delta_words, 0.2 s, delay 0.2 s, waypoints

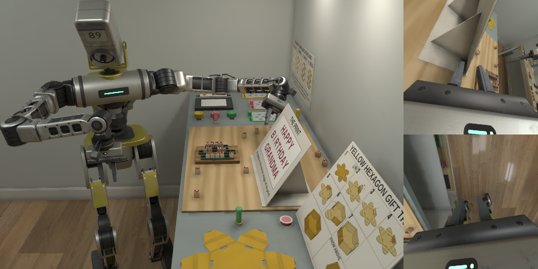R -332 684 1120, 0 100 0, -99 0 -17, 28. L 265 650 1457, -31 53 -79, -87 -50 1, 30. Base. Camera 790, -1 43 90, 100 3 0

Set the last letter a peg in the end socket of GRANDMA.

R left 1 away 1 tipaway 0 L right 4 down 1 away 7 tipaway 2 ccw 4 close 3 B500500500
